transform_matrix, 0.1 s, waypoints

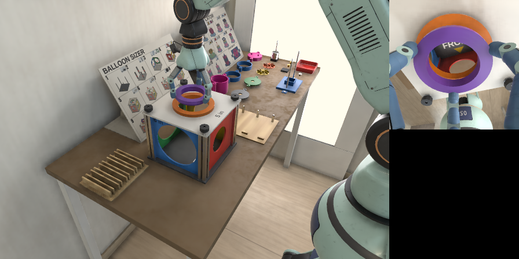R 507 -109 244, 0 0 -100, -74 -68 0, 102, tips 0 -61 147, 52 29 147, -49 27 147. Base. Camera 101 562 690, 41 -68 -60, -86 -51 0
matrix: 0.676 -0.737 -0.004 0.507 -0.737 -0.676 -0.001 -0.109 -0.002 0.004 -1.000 0.244; gripper: 0.102; thumb: 0.000 -0.061 0.147; index: 0.052 0.029 0.147; middle: -0.049 0.027 0.147
base: 0.000 0.000 0.000

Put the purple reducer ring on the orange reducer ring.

matrix: 0.669 -0.743 0.005 0.504 -0.743 -0.669 0.004 -0.110 0.000 -0.007 -1.000 0.234; gripper: 0.087; thumb: 0.000 -0.053 0.147; index: 0.037 0.022 0.147; middle: -0.035 0.020 0.146
